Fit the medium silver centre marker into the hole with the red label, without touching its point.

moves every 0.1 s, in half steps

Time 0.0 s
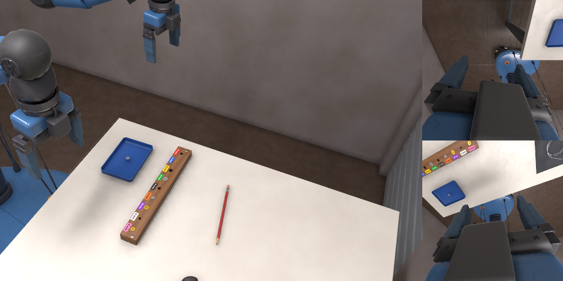C545 R434650387500600500445500416094e361615410 L475662500500600500445500416094e399626512

L500500500500500500460
L497502489499500498460
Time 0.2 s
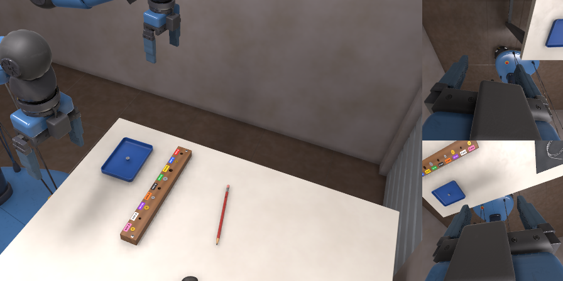C545 R434650387500600500445500416094e361615410 L475662500500600500445500416094e399626512

L491508473497500495460
L486516452494500492460
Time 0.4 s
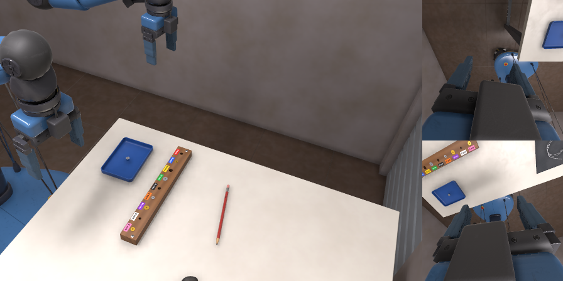C545 R434650387500600500445500416094e361615410 L474664496502600499445500416070e397626511

L483522435493498488460
L478524423492498485460
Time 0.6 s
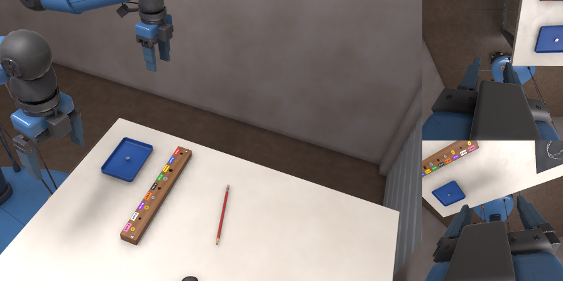C545 R434650387500600500445500416094e361615410 L472667488507600496446501416041e394627511

L476528416490498485473
L477532412490498485500
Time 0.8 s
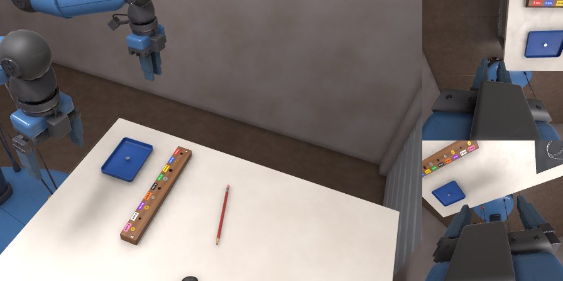C545 R434650387500600500445500416094e361615410 L470669481512599493447501415021e389628510

L477534412490500485500
L477534412488500484500
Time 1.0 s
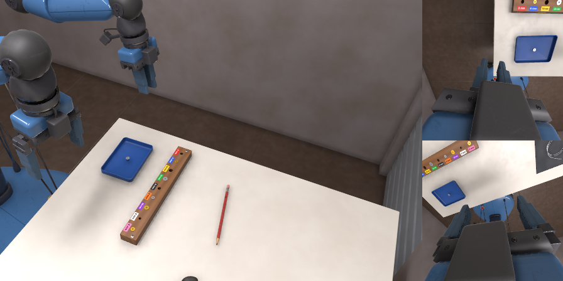C545 R434650387500600500445500416094e361615410 L467673471518598490447501415022e385629510

L477536414488498484500
L477538414490498483500
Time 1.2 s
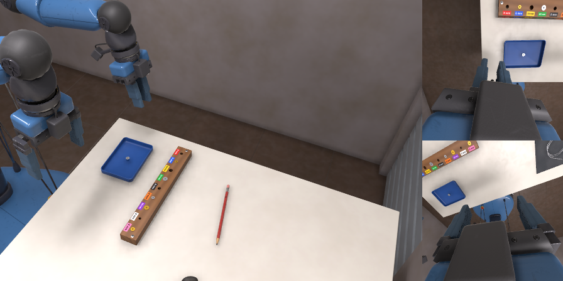C545 R434650387500600500445500416094e361615410 L464678460525596485448501415022e382629510

L476540416490498483500
L477544419488498484500
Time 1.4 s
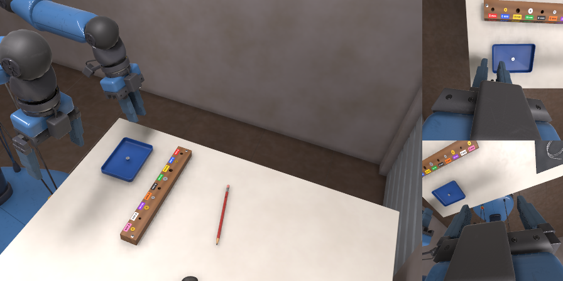C545 R434650387500600500445500416094e361615410 L461682450531593482448501414022e380629510

L481548422488498484500
L484552433490500485500
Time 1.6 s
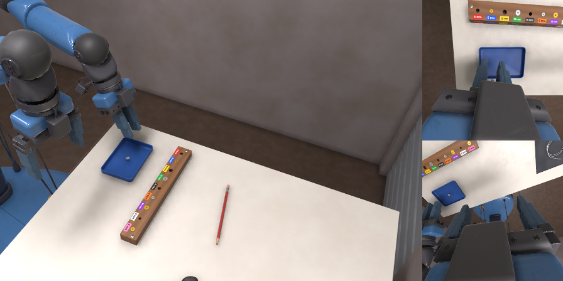C545 R434650387500600500445500416094e361615410 L459688442537591479449501414022e379629509

L486552448491500487500
L491544466493500490500
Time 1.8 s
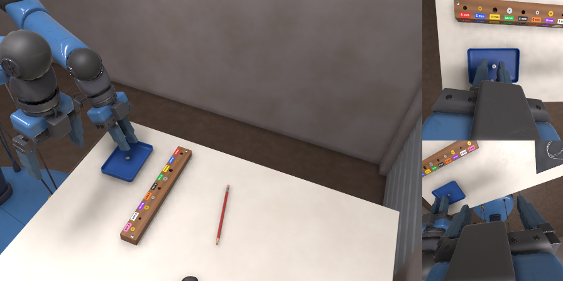C545 R434650387500600500445500416094e361615410 L458692438540589477449500414022e379629508

L497532482494500492500
L500520494
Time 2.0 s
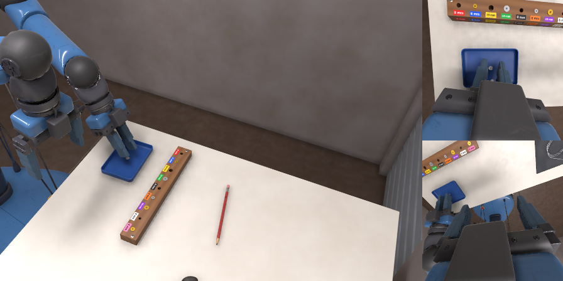C545 R434650387500600500445500416094e361615410 L457696436543587475449500414022e379629508

hold
hold
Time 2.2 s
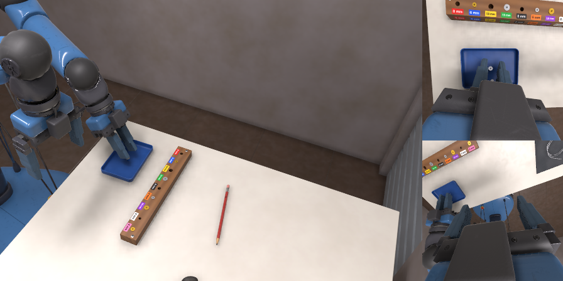C545 R434650387500600500445500416094e361615410 L457697435543587475449500414022e379629508

hold
hold
L500508500
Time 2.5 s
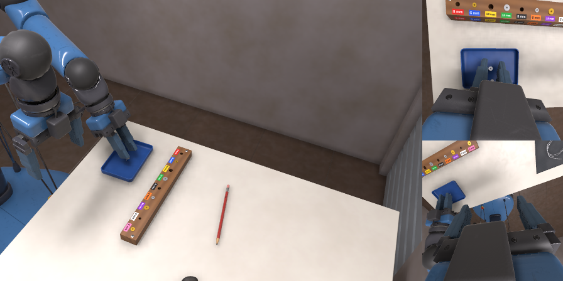C545 R434650387500600500445500416094e361615410 L457697435543587475449500414022e379629508

L499518502
L499520502
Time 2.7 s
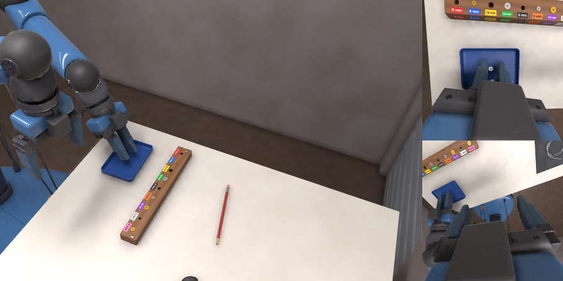C545 R434650387500600500445500416094e361615410 L457699435543587475449500414022e380629508

L499518502
L500514500
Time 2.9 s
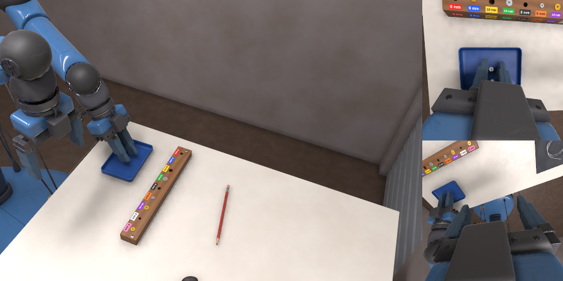C545 R434650387500600500445500416094e361615410 L457701436543587475449500414022e380629507

L500510500
hold
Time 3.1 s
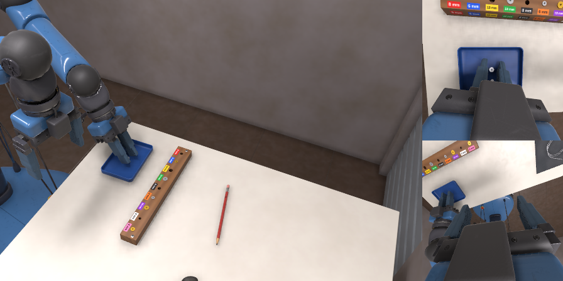C545 R434650387500600500445500416094e361615410 L458703436543587475449500414022e380629507

hold
L498498499500500500478
hold
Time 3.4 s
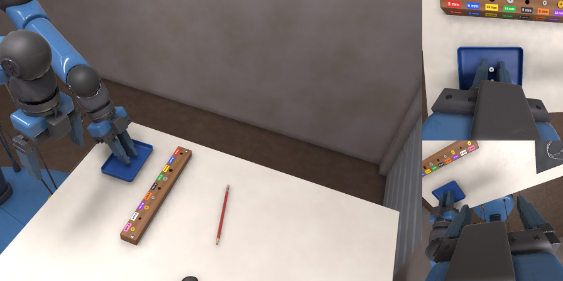C545 R434650387500600500445500416094e361615410 L458703436543587475449500414022e380629507

L499500502
hold
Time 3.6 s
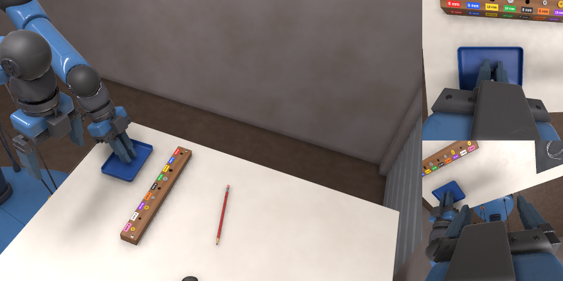C545 R434650387500600500445500416094e361615410 L457703436543587475449500414010e380629507

L500500500
hold
hold
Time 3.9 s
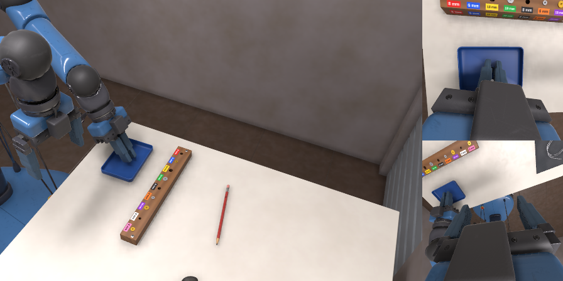C545 R434650387500600500445500416094e361615410 L458703436543587475449500414009e380629507

hold
L504484501
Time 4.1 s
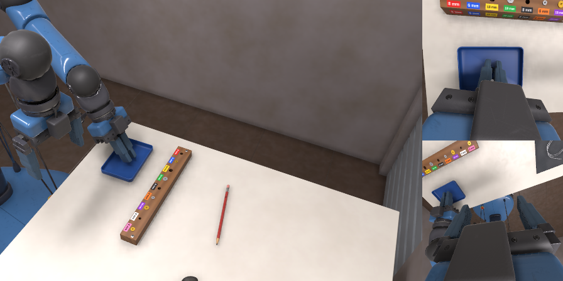C545 R434650387500600500445500416094e361615410 L458702436543587475449500414009e380629507

L510466501
L530454504
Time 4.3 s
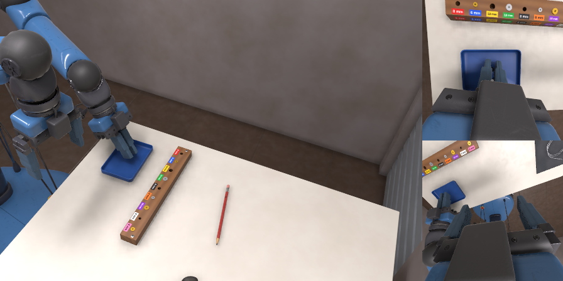C545 R434650387500600500445500416094e361615410 L458699436543587474449500414009e380629507

L552450507
L573456506
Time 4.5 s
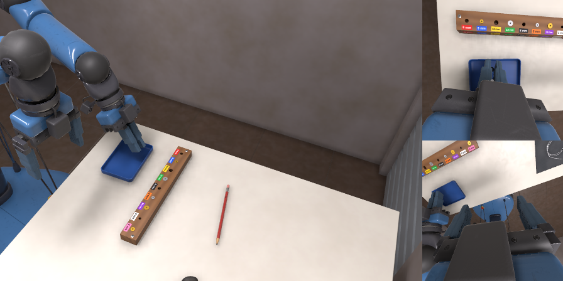C545 R434650387500600500445500416094e361615410 L466692437543587474449500414009e382629506

L587468508
L595486510
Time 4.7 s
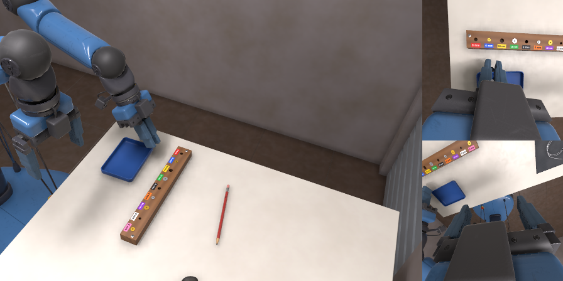C545 R434650387500600500445500416094e361615410 L476690437543587474449500414009e388628503

L593500510
L578514510
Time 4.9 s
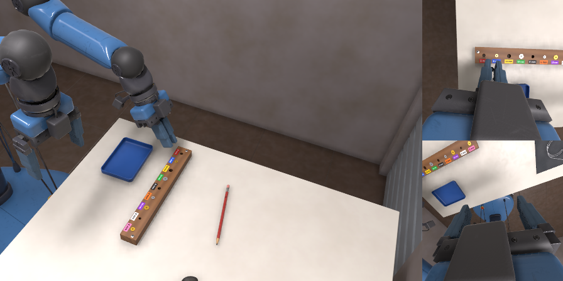C545 R434650387500600500445500416094e361615410 L486690438543587474449500414009e395625499

L558524508
L532526505
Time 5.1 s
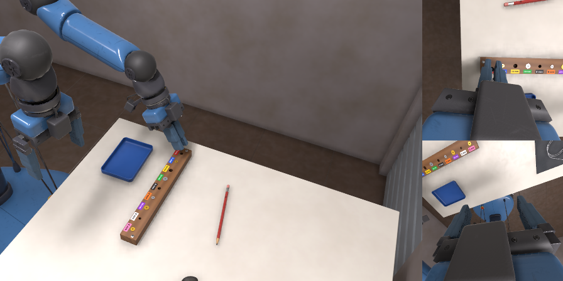C545 R434650387500600500445500416094e361615410 L492694439543587475449500414009e401623497

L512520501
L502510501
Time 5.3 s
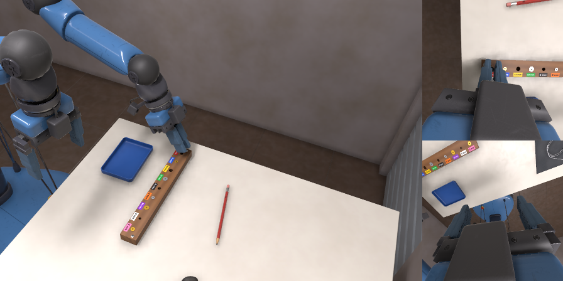C545 R434650387500600500445500416094e361615410 L493696439543587475449500414009e403622496

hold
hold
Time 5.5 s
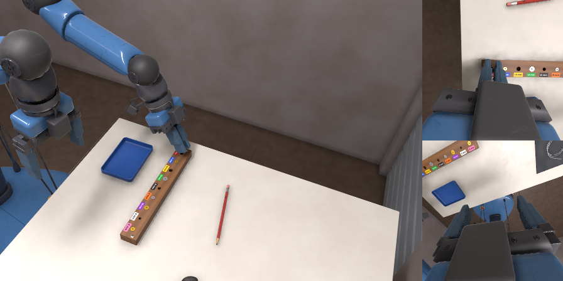C545 R434650387500600500445500416094e361615410 L493696439543587475449500414009e403622496

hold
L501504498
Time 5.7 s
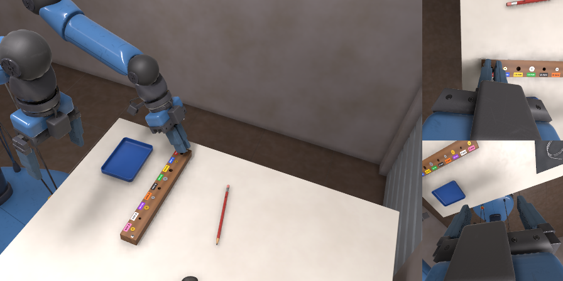C545 R434650387500600500445500416094e361615410 L493696439543587475449500414009e403622496

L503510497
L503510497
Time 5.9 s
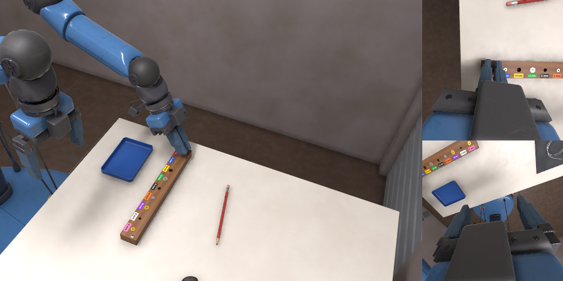C545 R434650387500600500445500416094e361615410 L493697439543587475449500414009e404622495

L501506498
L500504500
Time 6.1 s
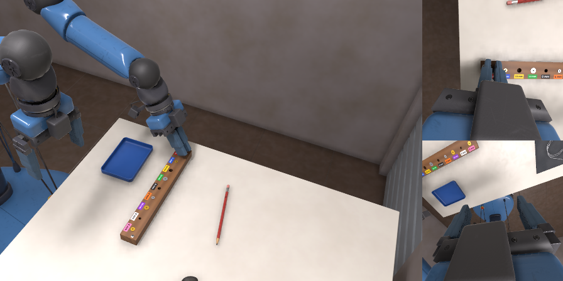C545 R434650387500600500445500416094e361615410 L493698439543587475449500414009e404621495

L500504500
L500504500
